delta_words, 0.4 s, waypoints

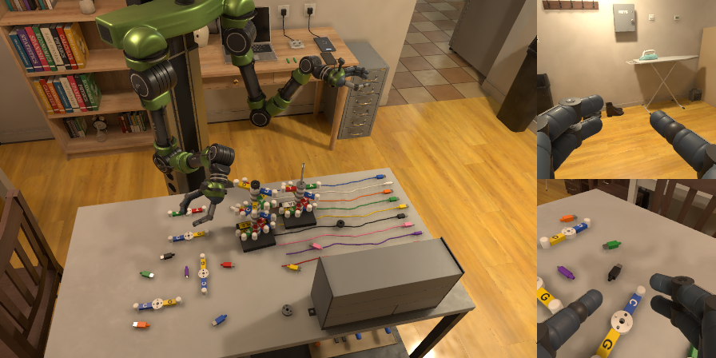R -246 962 755, -67 49 -56, -72 -22 66, 44, tips 0 -31 146, 12 30 146, -12 30 147. L 410 742 1297, 100 3 -5, -5 14 -99, 43, tips 0 31 145, 12 -30 146, -12 -30 146. Base. Camera 1837, 2 72 70, 100 -2 0

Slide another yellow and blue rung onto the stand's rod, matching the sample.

R left 7 down 1 near 2 tipright 1 open 1t500500500i500500500m500500500 L left 9 up 6 near 2 tipaway 0 open 1t500500500i500500500m500501500 B497497500
